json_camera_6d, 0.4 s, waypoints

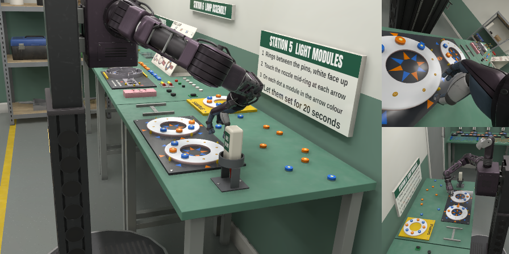R 87 19 1337, -5 94 34, -71 -27 65, 43, tips 13 11 104, 20 67 105, 5 66 105, -9 33 56, -18 33 50. Base. Camera 1303, 4 -94 -34
{"arm": {"position": [0.087, 0.019, 1.337], "rotation": [-0.700, 0.213, -0.682, -0.713, -0.272, 0.646], "gripper": 0.043, "thumb": [0.013, 0.011, 0.104], "index": [0.020, 0.067, 0.105], "middle": [0.005, 0.066, 0.105], "ring": [-0.009, 0.033, 0.056], "little": [-0.018, 0.033, 0.050]}, "base": [0.000, 0.000, 0.000]}

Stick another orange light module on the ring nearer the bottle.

{"arm": {"position": [0.229, 0.028, 1.365], "rotation": [-0.858, 0.145, -0.492, -0.512, -0.309, 0.802], "gripper": 0.043, "thumb": [0.013, 0.011, 0.104], "index": [0.020, 0.066, 0.105], "middle": [0.005, 0.066, 0.105], "ring": [-0.009, 0.034, 0.055], "little": [-0.017, 0.033, 0.050]}, "base": [0.000, 0.000, 0.000]}
